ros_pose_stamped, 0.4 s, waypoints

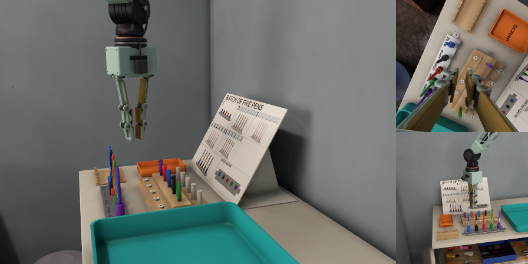R 639 -568 993, 0 1 -100, 35 -94 -1, 19. Camera -449 -431 1223, 94 -28 -21, -29 -96 -1
pose: {position: {x: 0.6387, y: -0.5682, z: 0.9934}, orientation: {x: -0.984, y: -0.179, z: -0.002, w: 0.004}}
gripper: {position: 0.0190}

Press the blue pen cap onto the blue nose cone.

pose: {position: {x: 0.6015, y: -0.6196, z: 0.9753}, orientation: {x: -0.902, y: -0.432, z: 0.001, w: 0.001}}
